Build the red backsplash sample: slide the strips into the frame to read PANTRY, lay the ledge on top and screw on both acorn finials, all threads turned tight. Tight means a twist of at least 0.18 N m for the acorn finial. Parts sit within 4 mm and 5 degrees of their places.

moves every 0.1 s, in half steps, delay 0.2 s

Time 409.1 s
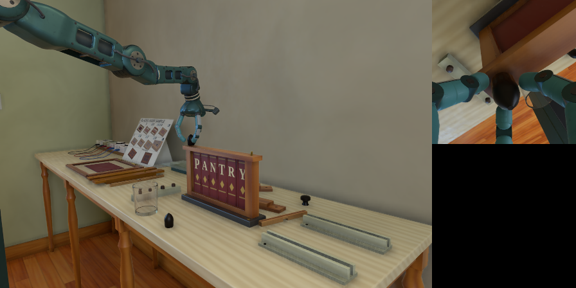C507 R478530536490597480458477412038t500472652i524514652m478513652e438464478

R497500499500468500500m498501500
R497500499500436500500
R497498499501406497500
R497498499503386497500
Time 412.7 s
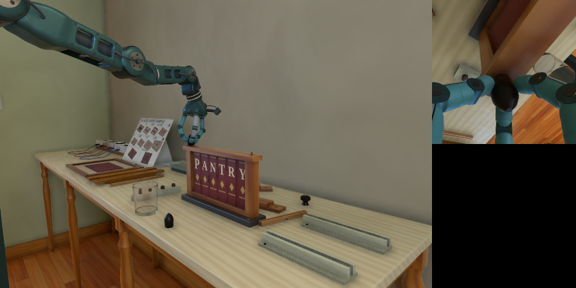C507 R478530536483597484431477432023t500480652i518510652m484509651e437465479

R500498500500532500500
R499498498500564500500
R499498496502596499500
R498498494504614499500t500510496i488492494m510494495
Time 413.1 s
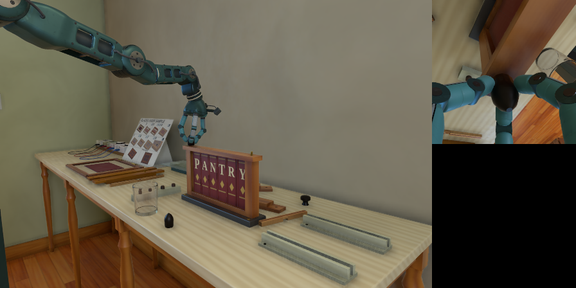C507 R478530536481597487422477442023t500480652i518510652m484509651e437464479

R498500494506624500500t500512495i486492493m511493494
R496498495508626500500t500513494i485491492m513492493
R496498493509626501500t500514494i484490492
R494500494509626501500i485490492m514492493
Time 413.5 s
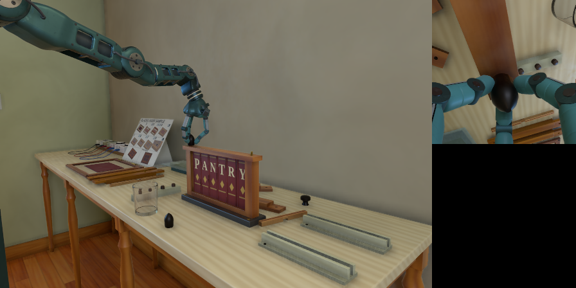C507 R478530535479597507404478516023t500480652i517510652m484509651e436465479

R492500496509626503500
R492500496510626505500
R491500497511626509500
R491500499511626509500
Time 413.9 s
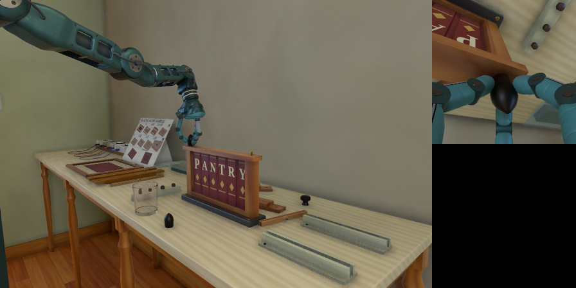C507 R478530535495596527451474583023t500480652i517510651m483510652e436466479

R492500500512626511500t500513494m515490491
R492500502512624511500
R492500502511624513500
R493498504509626514500
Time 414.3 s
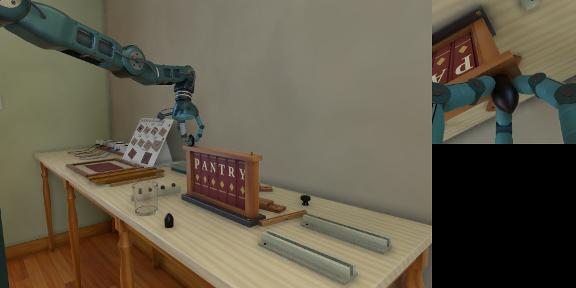C507 R478530535516594530535466587023t500481651i517510652m483510652e437464479

R494498506509626514500t500511495i483490490m515490491
R496498508506626513500
R496498508506626513500
R498498507504626511500
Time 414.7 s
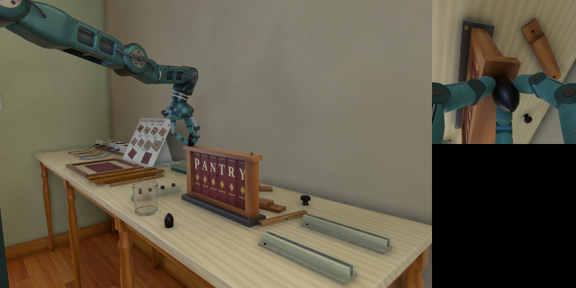C507 R478530535528595513591469526022t500481651i518510652m483510651e439463479

R500498506504626511500
R500498506503626510500
R502498506500626508500
R502498506500626506500t500512495m513492493
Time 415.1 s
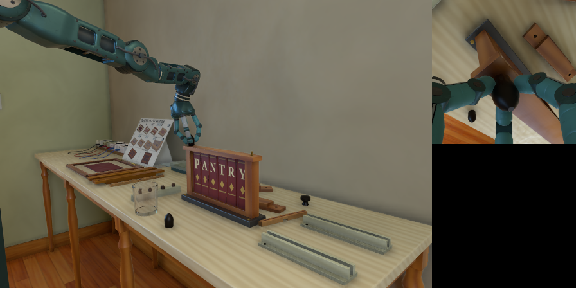C507 R478530535520597488573477436022t500480651i518510652m484509651e440462478

R502498506499628504500
R503498503499624503500
R503498503500610500500
R501498502499588498500
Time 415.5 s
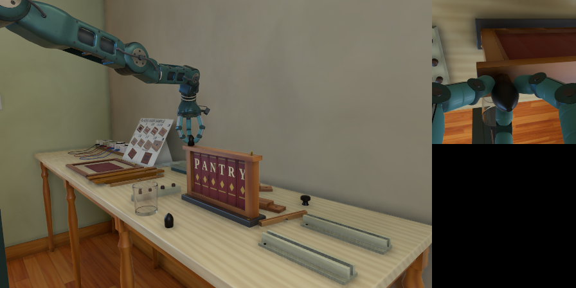C507 R478530535501597477508477403022t500480652i518510652m484509651e439462478

R501498502501552497500
hold
hold
R499498503499500498500
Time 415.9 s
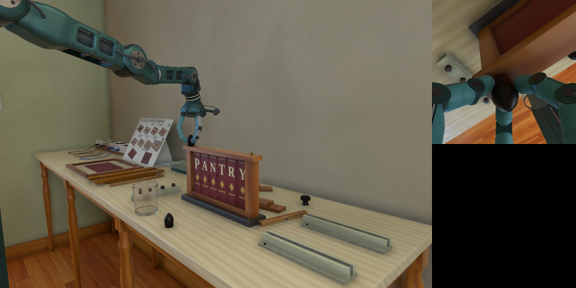C507 R478530535489597479459477412022t500480652i518510652m484509651e438464478

hold
hold
Rt500510496i487492493m510494495
Rt500503499i496497498m503498499
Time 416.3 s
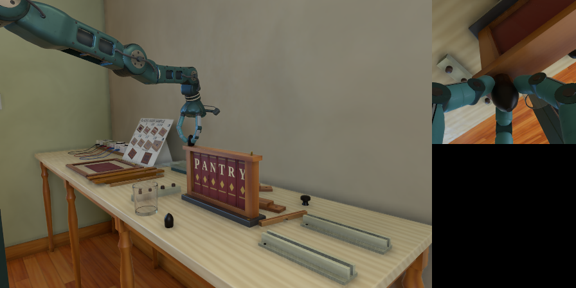C507 R478530535489597479458477412022t500480652i518510652m484509651e438463479

Rt500499500i501500500m499500500
Rt500499500m499501500
Rt500498500i501501500m498501500
R500500500t500498500i501501500m498501500
Rt500494500i504502500m495503500
R502500499500500500500t500493500i506503500m493504501
hold
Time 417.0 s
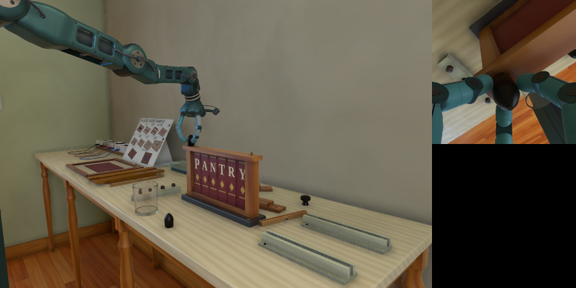C507 R478530536490597479458477412029t500477652i521512653m481511651e438464479

Ri503502500m496502501
R502500499500494500500i501500500
R500498500502460499500
R497496499501420497500m499501500
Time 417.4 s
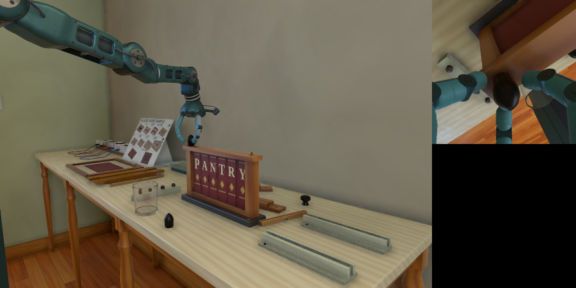C507 R478530536490597479459477412042t500470652i526515653m475514652e438462479

R495498497501392497500
R495496497503380495500
R497498497503374495500
R497500497502372493500
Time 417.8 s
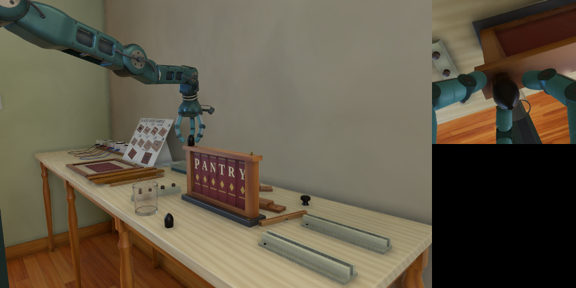C507 R478530536504597478513478403043t500470652i526515653m474515653e439464478

R497496499502374493500
R496500495501374491500
R498500494501374489500
R498504494498376488500
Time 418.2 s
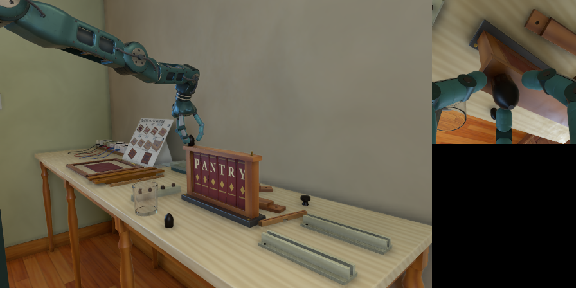C507 R478530535522597490577477440043t500470652i526515653m474515653e440461478

R499500496496374489500
R498500494496376489500t500502500i497498500m503498500
R501502496495384489500t500508500i493496500m507496500
R499504496495398489500t500512500i489494500m511494500
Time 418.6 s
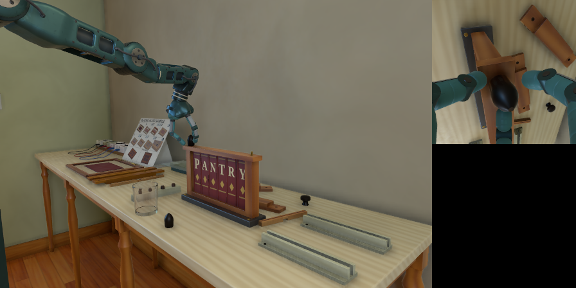C507 R478530535529595513593469521043t500470652i526515653m474515653e439461479

R499498498496436493500t500512500i489494500m510494500
Rt500502499i496498498m504498498
Rt500504497i493496495m509495494
R498502501500500500500t500507495i490494493m513493492
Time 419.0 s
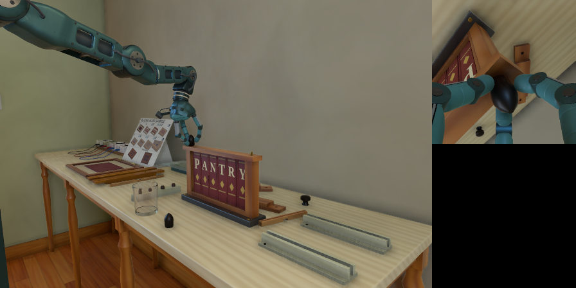C507 R478530535520594528556466576025t500480653i518510653m481511654e438464479

R498500501i489494494
Rt500506497i491495495m511493494
hold
R498498501500506500500t500507497i489494495m513492494
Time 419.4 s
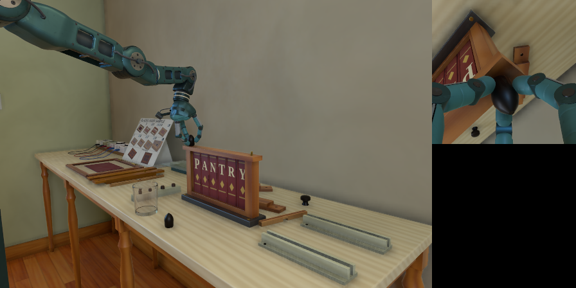C507 R478530535520594527554466577023t500481651i517510651m482510652e438465479

R498498501501540504500t500509496i488493493m515491492
R497498503505580509500t500507497i489494495m513492494
R497498503507608510500t500506498i491496496m511493495
R497498503506620513500t500507497i490495495m513492494
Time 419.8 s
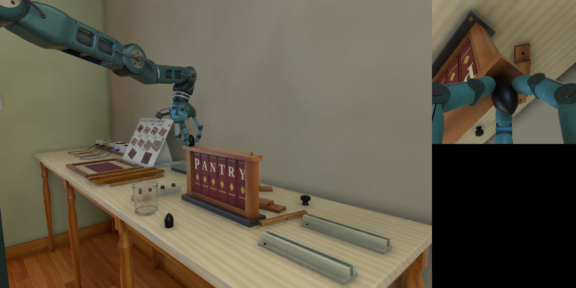C507 R478530535522594525562466571023t500481651i517510651m482510652e438462479

R499498504504624513500t500509496i487493493m515491492
R499498504502626514500t500510495i485492492m516491491
R499498504502626512500i485492492
R499496504501626510500m515491492
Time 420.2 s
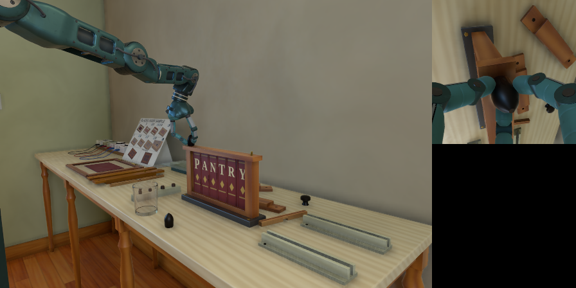C507 R478530535529596507596471502023t500481651i517510652m483510651e439461479

R501496504500626508500
R501498502500626508500i485492492
R501498502500626506500i485492492
R501496502499626504500i485492492
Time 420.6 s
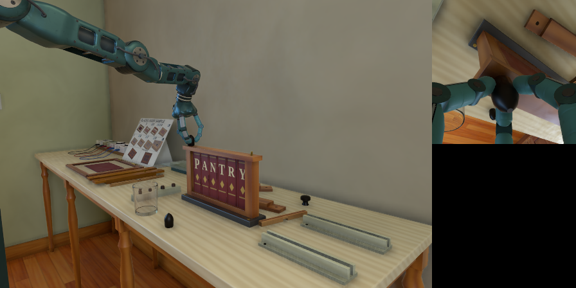C507 R478530535517597485563477426022t500481651i517510651m483510651e440461478

R500496500499618503500
R500496500498602501500
R498496501500564500500
hold
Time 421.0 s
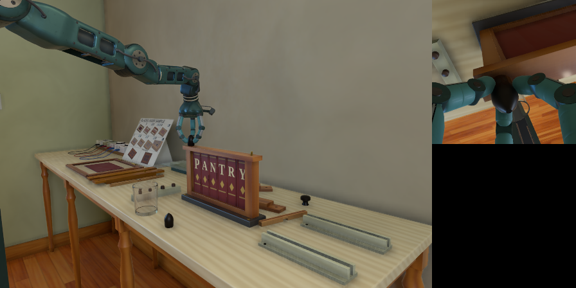C507 R478530535496597478485477404022t500481651i517510651m483510651e439464478

R496496501
R496496501499500498500
hold
hold
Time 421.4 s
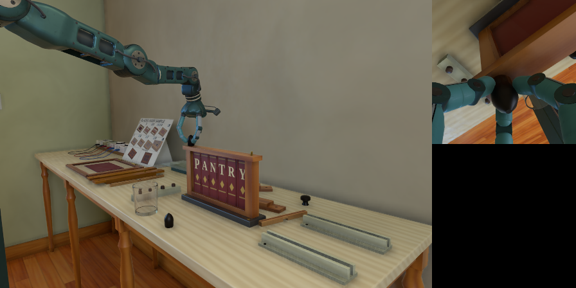C507 R478530535489597480458477412022t500481651i517510651m483510651e438464478

Rt500508497i489494495m511494495
Rt500503499i496498499m504498499
Rt500499500i501500500m499500500
Rt500499500
Rt500498499i501501499m498501499
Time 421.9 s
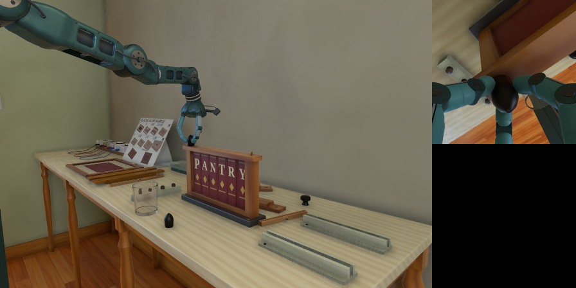C507 R478530535489597480458477412023t500480652i517510652m483510652e438464478

Rt500498499i501500499
Rt500494500i504502499m494503500
Rt500493501i505503500m494504501
Ri506503500
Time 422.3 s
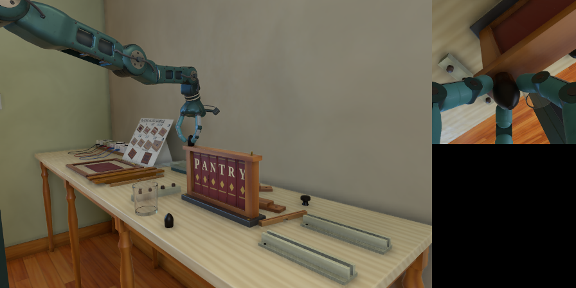C507 R478530536489597480458477412031t500476651i521512652m480511651e438464479

Rt500497501i503502501m497502501
R502500499500494500500m498501501
R500500500500460500500
R497498499501420497500t500499500
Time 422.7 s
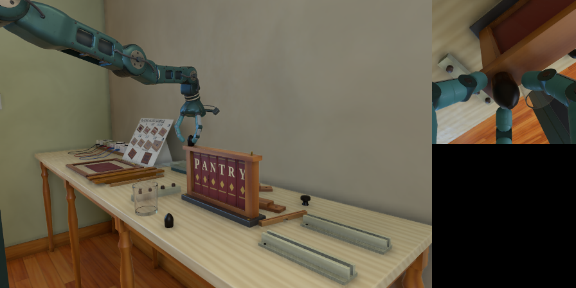C507 R478530536490597479459477412042t500471652i526515652m475514652e438464479

R496496499501392497500
R495498497503380495500
R497496499503374495500
R496500495502374493500
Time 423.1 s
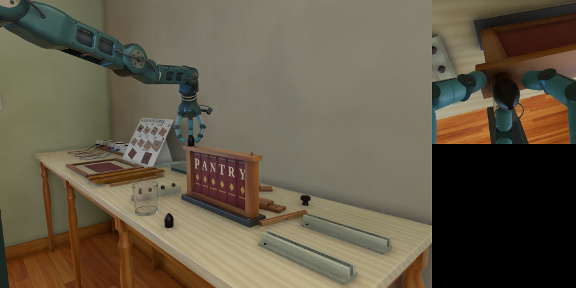C507 R478530536504597478513478403043t500470652i526515652m475515652e439463478

R497496497502374493500
R496502493501374491500
R499498496501374489500
R498502494498374488500
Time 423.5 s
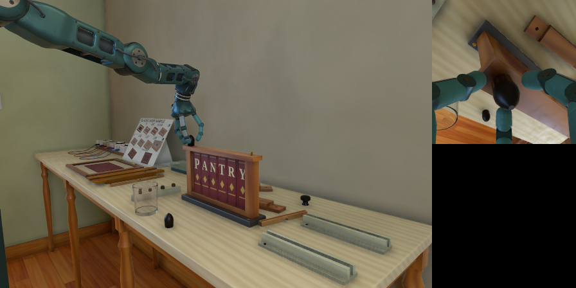C507 R478529536525597495588475459043t500470652i526515652m475515652e440462478

R499500496496374489500
R498502494494376487500t500502500i498499500m502499500
R501502496495384489500t500508500i493496500m507496500
R499504496495398491500t500512500i490494500m510494500
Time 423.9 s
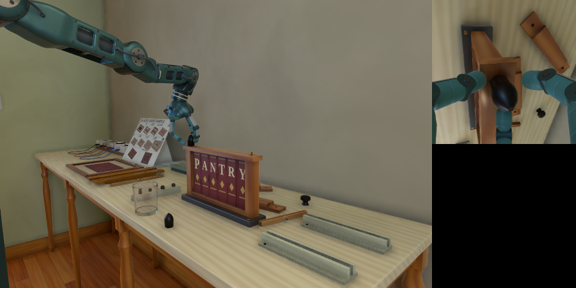C507 R478530535528595516590469532043t500470652i526515652m475515652e439462478

R499498498496436495500t500512500i490494500m510494500
Rt500501499i497499499m503498499
R498500501499496498500t500504497i494496496m509495495
Rt500509494i488493492m515491490
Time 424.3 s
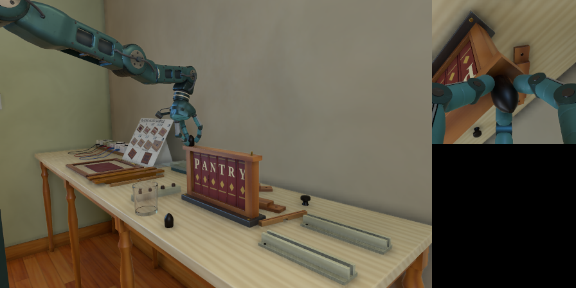C507 R478530535520594527555466577025t500480653i518510653m481511654e438463479

Rt500507496i491495494m512493493
R498498501501508502500t500508496i489494494m514492492
R496498501503540503500t500509496i488493493m515491491
R497498503504580507500t500510496i487493493m516491491
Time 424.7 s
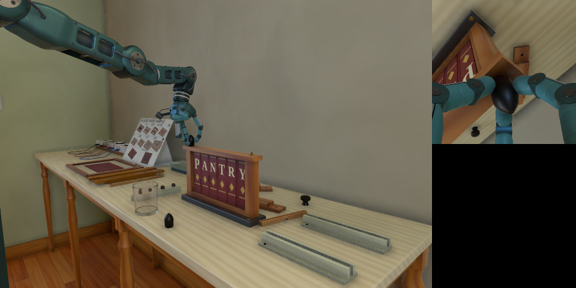C507 R478530535520594527555466577023t500480651i517510651m482510652e438464479

R497498503505608511500i487493493
R497496505506620513500i487493493
R497496505506624513500t500509496i486493493
R499496504504626513500
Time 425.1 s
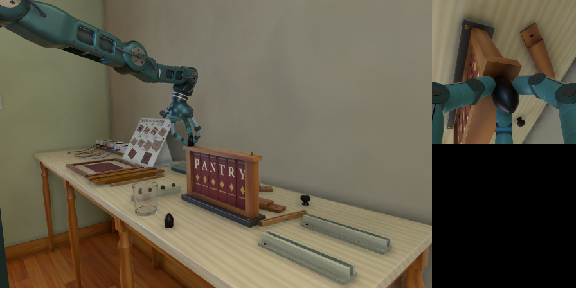C507 R478530535528595516589468533023t500481651i517510651m482510651e439461479

R499496504502626512500
R501496504501628510500
R501498504500630508500
R501498502500628508500
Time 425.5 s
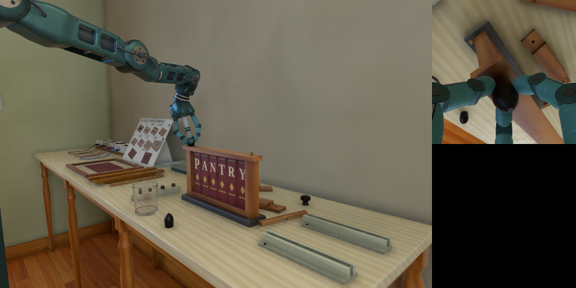C507 R478530535524597492584475452022t500481651i517510651m483510651e440460478

R501498502500628506500
R502498499499628504500
R503498501499620503500i484492492m514493493
R503498501500604500500i485492492m513493493
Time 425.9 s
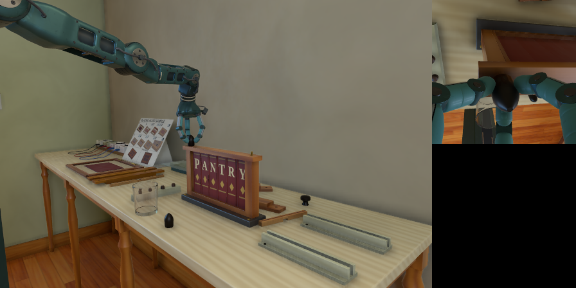C507 R478530535504597478516477404022t500481651i518510651m484509651e439462478

R504496501499566498500i482490491m511495495
Ri482490490m510496495
R502498499500508500500i483490491m511495494
Rm511495494
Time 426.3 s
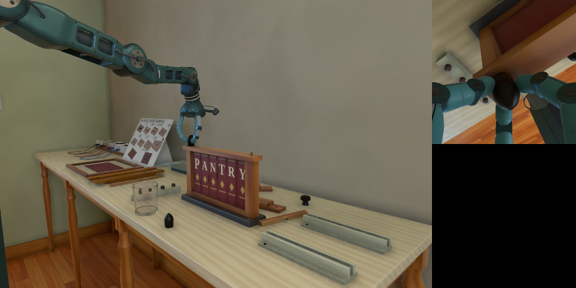C507 R478530536489597479460477412022t500481651i519511652m485509651e438463479

Rm512495494
Rt500507497i487492493m509496495
Rt500502499i495497498m503499499
Rt500499500i501500500m499500500
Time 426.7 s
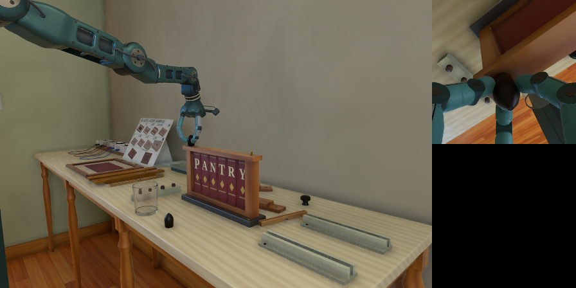C507 R478530536489597479459477412022t500481651i519511652m485509651e439462479

Rt500499500
Rt500498500i502501500m499501500
Rt500498500i502501500m499501500
Rt500494500i505503500m494504500
Rt500493500m493504500
Rt500495501m493504501
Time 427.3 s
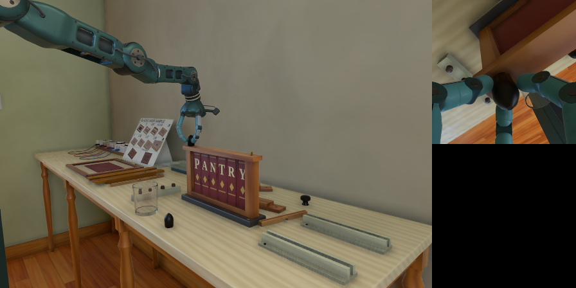C507 R478530536489597479458477412028t500478651i521512652m483510651e439462479

Rt500497501
hold
hold
hold
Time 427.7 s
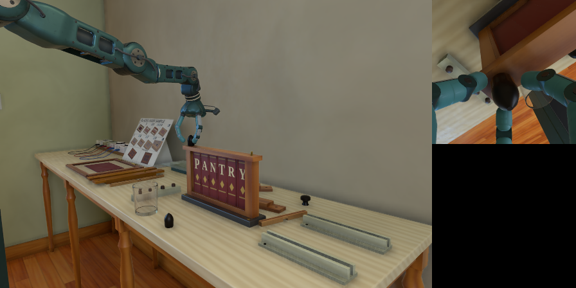C507 R478530536489597479458477412042t500471652i526515652m475515652e438462479

hold
hold
hold
R500500500
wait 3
R498500501500462500500
R497500499501422497500t500502500i498499500m502499500
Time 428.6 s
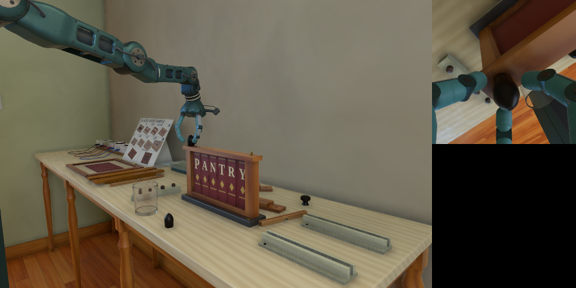C507 R478530536489597479458477412042t500471652i526515652m475515652e439462479

R497500499503402497500t500507500i493496500m507496500
R497502499501408497500t500511500i490494500m510494500
R498498501502440499500t500511500i490494500m510494500
R498498501502476499500t500501500i498499499m502499499
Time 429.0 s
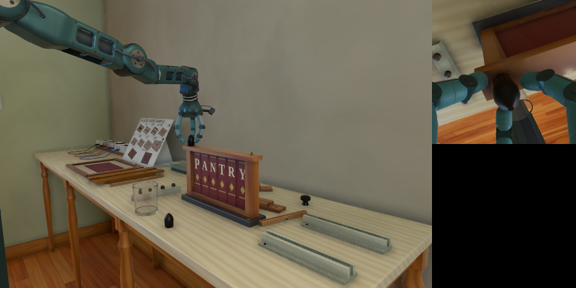C507 R478530536500597478499478403037t500473652i524514652m477513652e439464478

Rt500502498i493496496m505497496
Rt500507495i487493492m511494493
Rt500511494i484490491m514492492
Rt500512494i481489489m516491491
